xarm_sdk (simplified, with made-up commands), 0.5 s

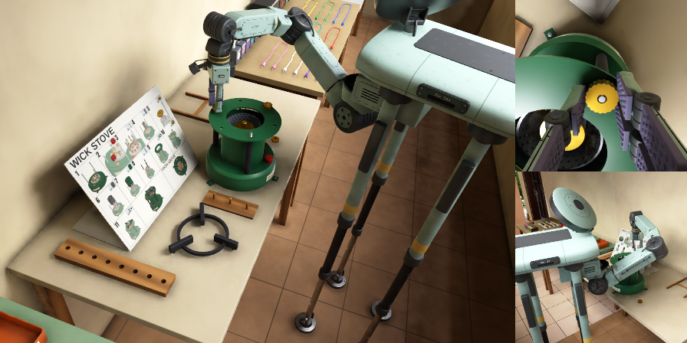R 574 281 239, 0 0 -100, 79 -62 0, 27. Base. Camera -123 1125 959, 39 -63 -67, -80 -60 10
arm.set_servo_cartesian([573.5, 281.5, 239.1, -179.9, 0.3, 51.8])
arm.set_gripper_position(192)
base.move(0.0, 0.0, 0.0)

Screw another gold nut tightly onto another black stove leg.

arm.set_servo_cartesian([573.8, 281.7, 239.0, -180.2, -0.3, -14.4])
arm.set_gripper_position(1)
base.move(-0.1, 0.1, 0.0)
